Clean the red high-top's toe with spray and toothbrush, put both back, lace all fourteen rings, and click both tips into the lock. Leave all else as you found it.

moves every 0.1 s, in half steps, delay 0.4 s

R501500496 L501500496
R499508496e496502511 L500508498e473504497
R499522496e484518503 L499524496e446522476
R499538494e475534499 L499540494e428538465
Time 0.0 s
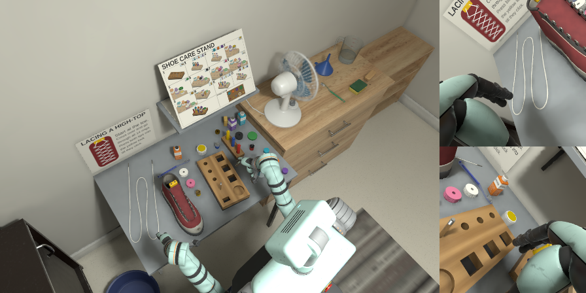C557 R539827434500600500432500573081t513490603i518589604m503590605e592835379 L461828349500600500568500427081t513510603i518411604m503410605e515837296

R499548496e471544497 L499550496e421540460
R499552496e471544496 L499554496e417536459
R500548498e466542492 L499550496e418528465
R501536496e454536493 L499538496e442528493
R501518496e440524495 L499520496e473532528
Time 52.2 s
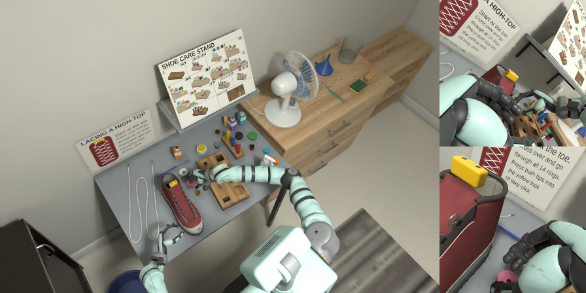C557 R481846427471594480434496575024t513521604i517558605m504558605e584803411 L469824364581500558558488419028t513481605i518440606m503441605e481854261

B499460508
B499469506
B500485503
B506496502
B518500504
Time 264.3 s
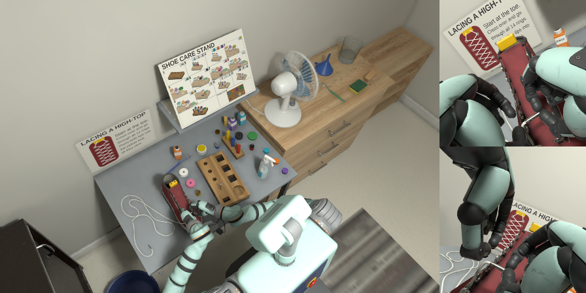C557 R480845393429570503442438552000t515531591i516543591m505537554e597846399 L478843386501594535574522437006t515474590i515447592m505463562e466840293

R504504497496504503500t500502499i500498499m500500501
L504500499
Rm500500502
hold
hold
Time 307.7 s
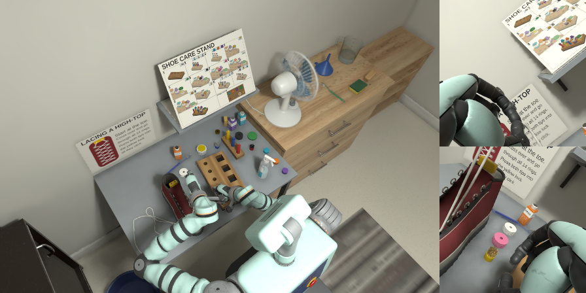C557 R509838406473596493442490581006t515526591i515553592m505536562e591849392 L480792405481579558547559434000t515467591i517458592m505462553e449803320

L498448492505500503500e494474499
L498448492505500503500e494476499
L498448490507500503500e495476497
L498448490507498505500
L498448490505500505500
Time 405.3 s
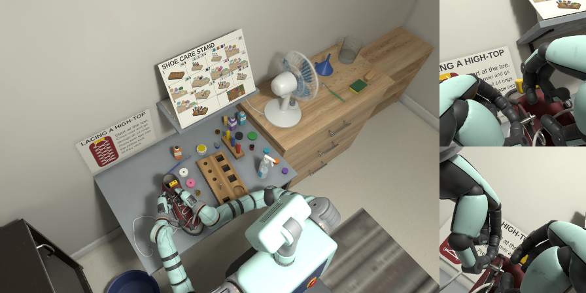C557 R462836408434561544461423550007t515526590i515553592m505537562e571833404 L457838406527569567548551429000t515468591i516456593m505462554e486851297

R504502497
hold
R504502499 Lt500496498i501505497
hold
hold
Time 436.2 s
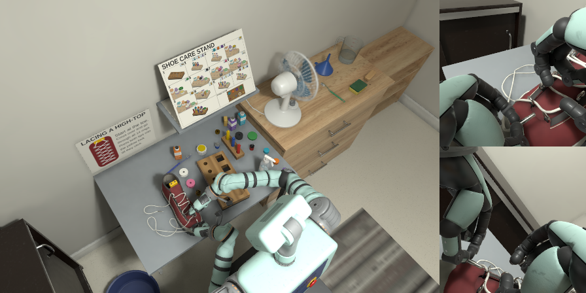C557 R483846390466593487426465443007t514526590i515553592m506536562e588824421 L487855382481571568591487539000t514468591i516456592m506463555e510857295

R503500495502500500500
R503500495
hold
L502502498500500502500
R501500496502502498500
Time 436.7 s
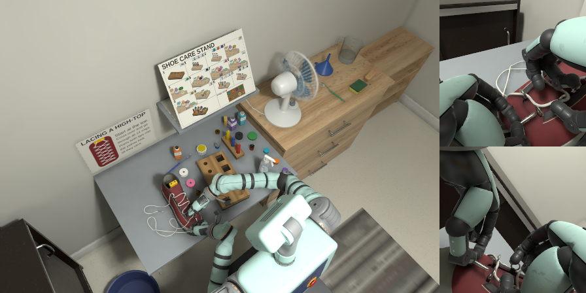C557 R482851392466593486427465441007t514526590i515553592m506536562e587826419 L486858385481571568591487539000t515469590i516457592m506463555e510857295

R501500496503502495500 L502502500502498500500
R501500496505504493500 L500504500504498499500
R501500496505504493500
R501502496503504493500 L498500500502498502500
R501506496503504493500 L497498505
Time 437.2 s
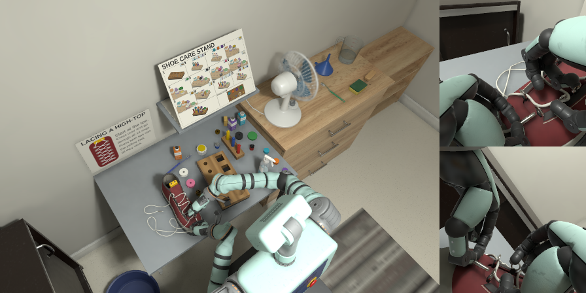C557 R482851391467594488426466442007t514526590i515553592m506536562e586826419 L486858385481570568591488539000t515469590i516457592m506463555e509857295

R501510496503502495500 L497496507500500500500
R502510498503502495500 L497496507
R502510498503504495500 L499496506
R501512496503504495500 L499496506
R503510495503502495500 L499498504
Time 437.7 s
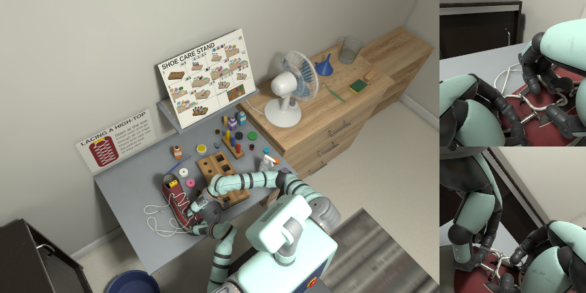C557 R482852392472596492422473443007t514526590i515553592m506536562e584824420 L485858386479569570591487540000t515469590i516457592m506463555e509857296

hold
hold
L502500498
hold
hold
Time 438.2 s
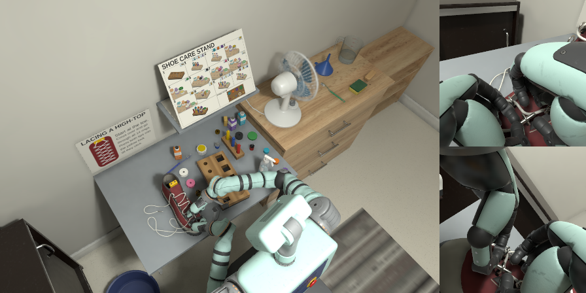C557 R482855392476597494420477445007t514526590i515553592m506536562e583824420 L484857388480569569591487540000t515469590i516457592m506463555e509856299

hold
L499502496
hold
hold
hold
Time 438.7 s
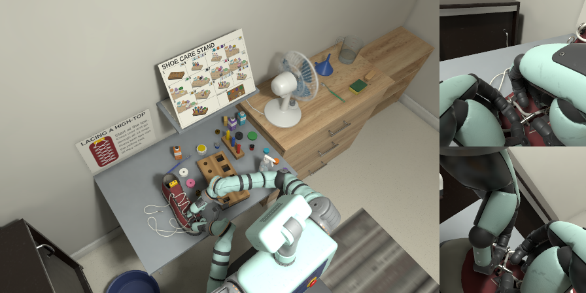C557 R482855392476597494420477445007t514526590i515553592m506536562e583823420 L484857389480569569591487540000t515469590i516457592m506463555e509856299

Rt500506500i500494500
hold
hold
Rt500503500i501494499 Lt501496498i501504497
Ri501494499
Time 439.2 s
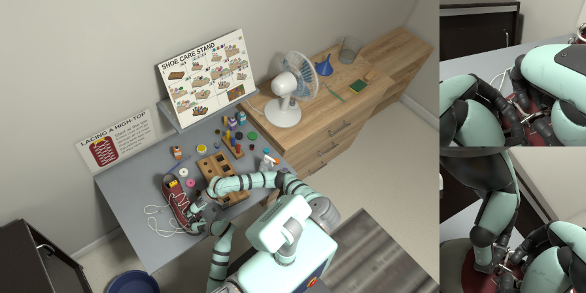C557 R482855392476597494420477445007t514526590i515553592m506536562e583823420 L484857388480569569591487540000t515469590i516457592m506463555e509856299

Rt501502500
Rt500500499i500499499 Lt500497499i500503498
Rt501502498i501498498m500500498
Rm500500497 Lt500496499
Rt500504498i500497498
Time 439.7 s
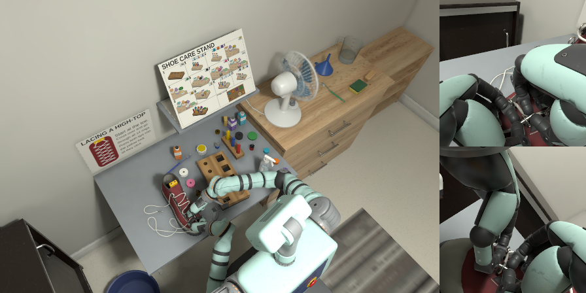C557 R482855392476597494420477445000t514532591i516544592m506536562e583823420 L484857388480569569591487540000t516469590i517457592m506463555e509856298

Rt500502499i500498499m500500497 Lm500500501
Rm500500497 Lt500497498i500502498
Lm500500502
Lt500499499i500501499m500500501
Lt500500501i500501500m500500499
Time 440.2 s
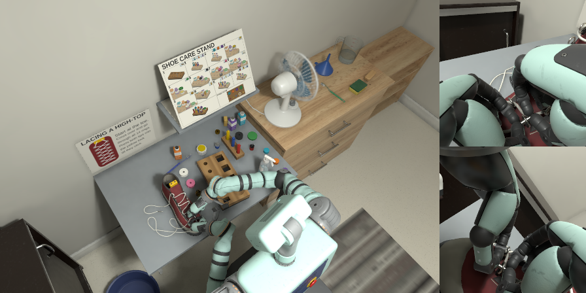C557 R482855392476597494420477445000t515532590i516544591m506537559e583823420 L484857388480569569591487540000t515469591i516456592m506463555e509856299

Lt500501500i500499500
Lt500502500i500498500
Lt500503500i500497500
Lt500504500i499495500m500500501
Lt500505500i499493500m500500504
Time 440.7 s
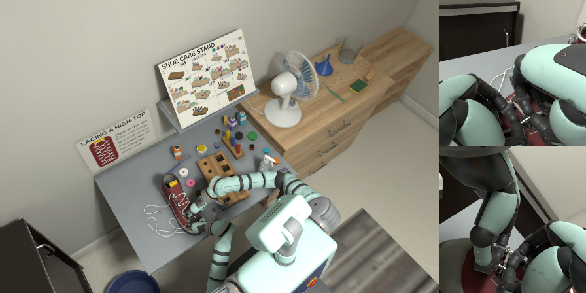C557 R482855392476597494420477445000t515532590i516544591m506537557e583823420 L484857388480569569591487540000t515469591i516456592m506463555e509856299

Lt500503500i499494500m500500505
Lt500501500m499500505
Lm499500504
R502498498507500505500 Lm500500502
R502494498520500510500 L503500495i500499500m500500502
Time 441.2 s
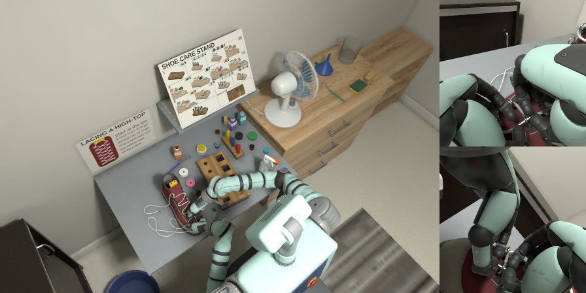C557 R482855392476597494420477445000t515532590i516544591m506537557e583823420 L484857388480569569591487540005t515474591i515450592m506463557e509856299

R503492495529502515500 L505496493
R503492495532502518500e500516488 L506496491
R503492495530502517500 L508496488
R503492495527502513500 L509496484
R502492498523500512500 L513494481
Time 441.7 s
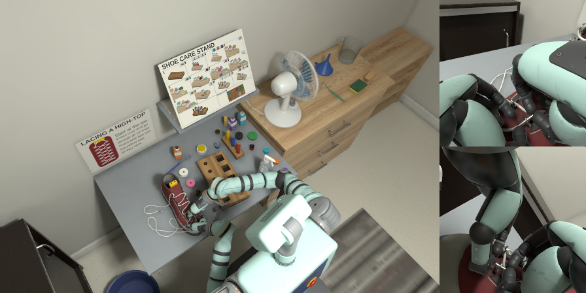C557 R481854393471596504421478443000t515532590i516544591m506537557e584824420 L484856388480569569591487540006t515474591i515447592m505463562e509857298

R502494498521500512500 L512494479e491498506
R501496496518500509500 L511496484
hold
hold
R503502495500500500500
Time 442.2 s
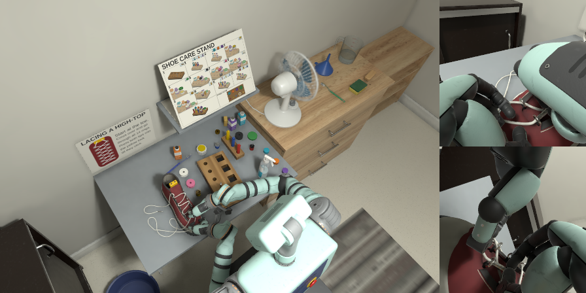C557 R481851394458586528423482439000t515532590i516544591m506537557e586828417 L486854384480569570591486540007t515474591i515447592m505463562e511857296

hold
hold
R505492507
R507482517
R503484516
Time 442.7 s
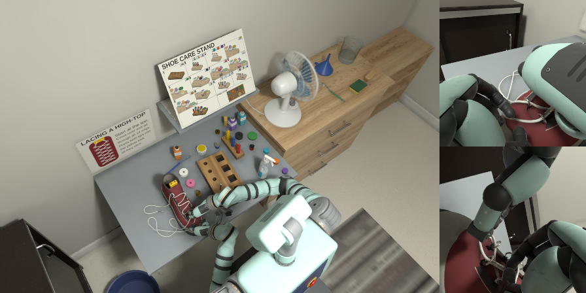C557 R481850394455583533424483438000t515532590i516544591m506537557e587830416 L487854383480569569591487540007t515474591i515447592m505463562e512857295

R496492511502500500500
R495494505509500504500 L503498495
R496492501514502509500 L503494493500502502500
R502494498508512511500 L502492498505514505500
R507496493498520511500 L498492500510526510500
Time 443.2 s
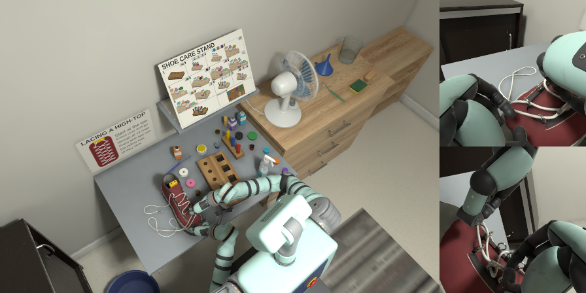C557 R481847398455583533423483438000t515532590i516544591m506537557e588827418 L487854383480569569591487540007t515474591i515447592m505463562e512857295

R507498493494524509500 L494492501511530514500
R505498493494526509500 L494494501511532514500
R507498493494526509500 L496494503511532512500e420482479
R507496495494524509500t500503499i500497499 L496492503511532512500e435482478
R507496495494524511500 L496492503511534512500e436478476
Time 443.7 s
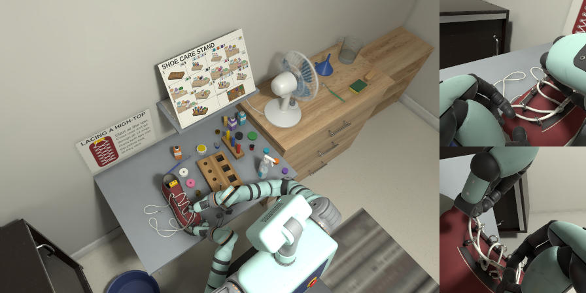C557 R481845399452578541419479446000t515532590i516544591m506537557e589832415 L487852383485565575596490527007t515474591i515447592m505463562e505857292

R507496495494526511500m500501499 L496494503512534512500e436474476
R507496495494526509500i501496498m500501498 L496494503513532514500e437472480
R507498495494526509500t501504498 L496492503511532514500
R507500497492528512500e490512471 L493494507511530512500
R507500497492530512500t500504498e488504482 L492496510510528510500
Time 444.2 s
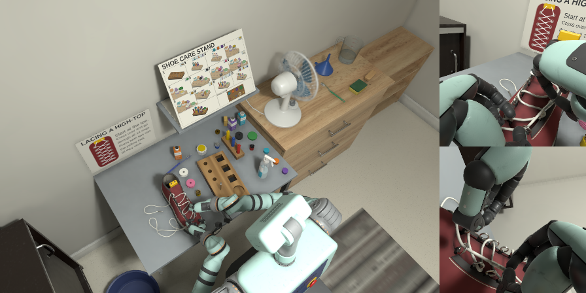C557 R482844399456576547411468469000t515532590i516544592m506537556e590842403 L485849385503556583600501496007t515474591i515447592m505463562e488853282

R507500497492532512500i500497498e485502485 L492496510510528510500
R507500497492532514500t500502499i500498499m500500501e483502485 L492496512508528511500
R507500497492532514500e481500487 L492496512509528513500
R507502497490532512500m500499502e479498486 L494496511510526510500
R507502497490532512500e477502476 L492498512510526510500
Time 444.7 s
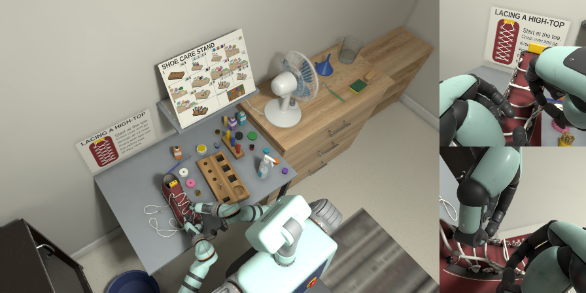C557 R484843398462576552410457497000t515532590i516544592m506538555e589849391 L484847388521549585594515469007t515474591i515447592m505463562e472844274

R507500497492528512500 L494496511508526511500
R506500497495518507500 L497498505505516507500
R504500497
hold
hold
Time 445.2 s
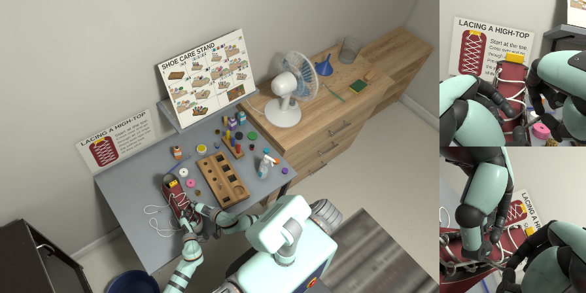C557 R485843398469577556420447528000t515532590i516544592m506537556e586852382 L481845391537544582581528448007t515474591i515447592m505463562e460833272

hold
L504502499
R502502500
L506502501
hold
hold
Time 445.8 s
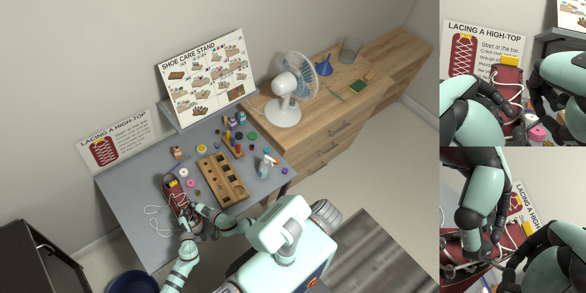C557 R486843398470577556422446533000t515532590i516544592m506536557e585853378 L481845392540544581578530445007t515474591i515447592m505463562e458831272

hold
L505504505507508497500
L509506515515512493500
L511508516513510495500
L511510514507506497500
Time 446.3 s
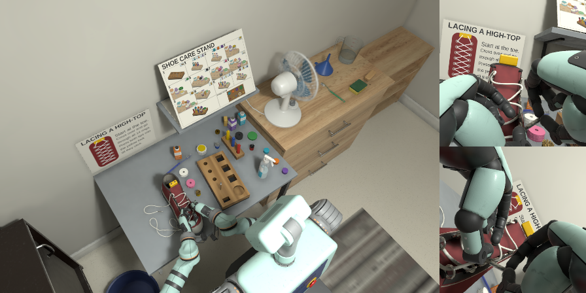C557 R485843398470577556422446533000t515532590i516544592m506536557e585852378 L481845392540544581578530445007t515474591i515447592m505463562e458831273

L510506508
L507502503502500500500
hold
hold
hold
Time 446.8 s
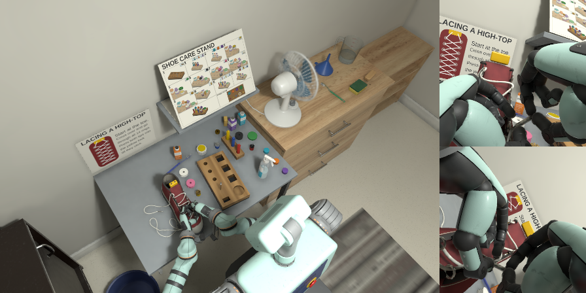C557 R485843398470577556422446533000t515532590i516544592m506536557e585852378 L483846396548534581575532442007t515474591i515447592m505463562e462836274

hold
hold
L502500498
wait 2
L504500499
hold
Lt500495500i501505500
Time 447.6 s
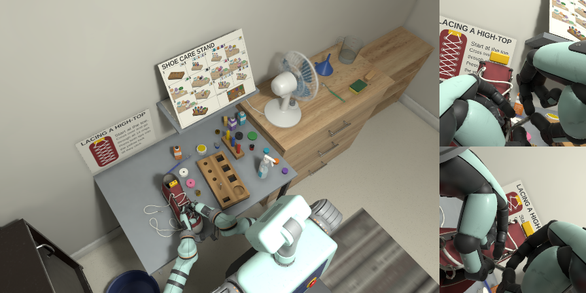C557 R485843398470577556422446533000t515532590i516544592m506536557e585852378 L483846396548534581575532442007t515474591i515447592m505463562e463837274

hold
Li501505500
Lt500497500i500505500
Li500505500
Lt499497500i500505500
Lt500496499i501504499
Lt500500499i500501499
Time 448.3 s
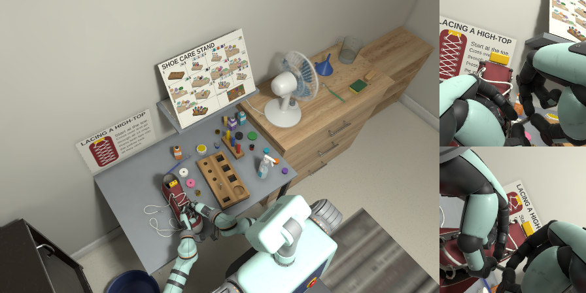C557 R485843398470577556422446533000t515532590i516544592m506536557e585852378 L483846396548534581575532442000t515470591i516452592m505463562e463837274

Lt501498498i501503498m500500499
Lt501497497i501505497m500500497
Li501504498
Lt500496498m500500497
Lm500500497
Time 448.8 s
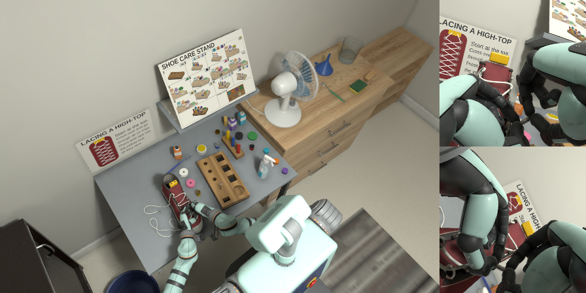C557 R485843398470577556422446533000t515532590i516544592m506536557e585852378 L483846396548534581575532442000t515468591i516455592m505463562e463837274

Rt500501500i500499499
Rt500501500i500499500 Lm500500497
Rt500499500i500501500
Rt500498500i500502500
Rt500497500i500503500 Lm500499498
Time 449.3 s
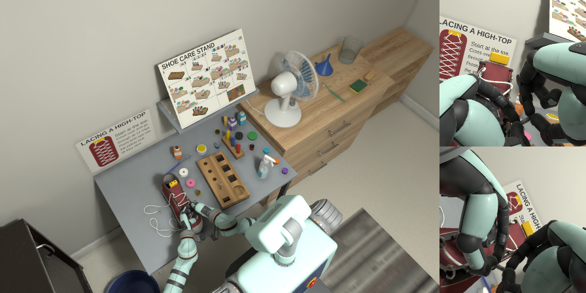C557 R485843398470577556422446533000t515532590i516544592m506536557e585852378 L483846396548534581575532442000t515469591i517456592m505463558e463837274

Rt500496500i499504500
Rt500495500i499508500m500500502
Rt500497500i499506500m500500504
Rm500500504
Rm499500503
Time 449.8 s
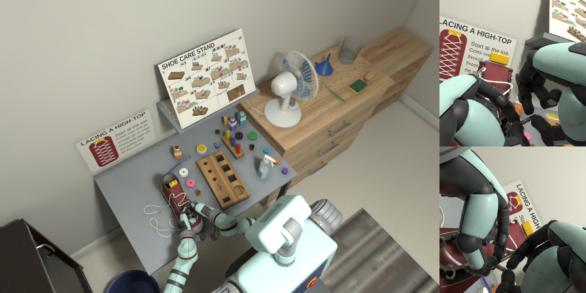C557 R485843398470577556422446533000t515530591i516546592m506537557e585852378 L483846396548534581575532442000t515468591i517456592m505463555e463837274

R513500506498500500500m499500502 L504500499
R530494519492502502500e511496524 L502496500497502496500
R544494528484506503500e515494536 L502488500492502489500
R551496533474510503500e516492542 L503480504487504484500
R546498526467514500500e505490536 L504476509484506479500
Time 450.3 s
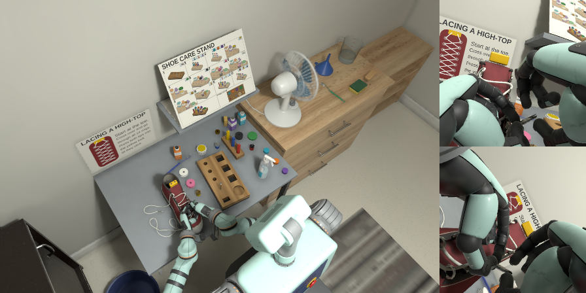C557 R486843398470577556422446533006t514526591i515553592m505536561e585852378 L483846396548534581575532442000t515468591i517456592m505462554e463837274

R530496508465514501500e487488525 L503470518481504475500
R520494496465514501500e477488519 L503468524479504474500
R517492493464514501500e475488517 L503466526478506472500e457434563
R517494493464514503500e477488517 L505466526478508472500
R517494493466512503500e479488516 L507466523479506474500
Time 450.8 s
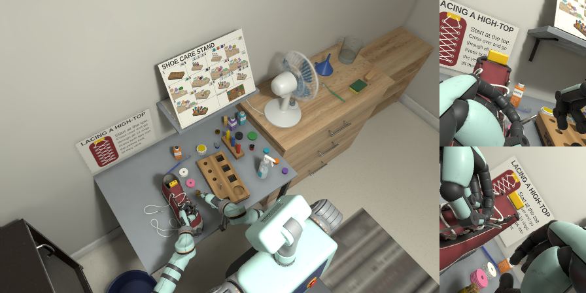C557 R497842405473588540427454551006t514526591i515553592m505536562e591853383 L483841398555534576577514437000t515468591i517456592m505462554e455829278

R517494493465512501500e479488516 L507466523479506474500
R519494492465514501500e479488518 L507468525478506472500
R517496493470512502500e483490518 L504464522481504477500
R513498493478508500500e487490515 L503454516489502484500
R509498496488504500500e489490516 L500446512496498491500
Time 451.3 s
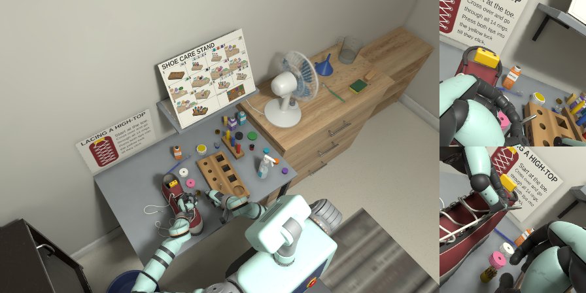C557 R501840403474596511435474572006t514526591i515553592m505536562e587852383 L484831405568532566573481434000t515468591i517456592m505462554e444811290

Re491490518 L500442508503496495500
L499440506506494499500
L499438506508492500500
L499438506508492500500
L499438506508494500500
